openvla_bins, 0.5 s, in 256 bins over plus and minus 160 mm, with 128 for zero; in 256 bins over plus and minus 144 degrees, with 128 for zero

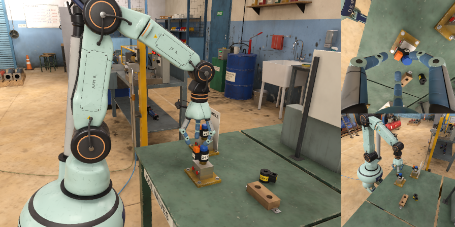R 96 96 916, -2 95 33, 92 -11 37, 55, tips 0 -34 146, 32 17 146, -31 18 146. Base. Camera 1410, 1 -94 -33

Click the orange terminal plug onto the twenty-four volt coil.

129 76 110 133 134 112 107 128 127 128 128 128 128 128 128 128 128 128 128
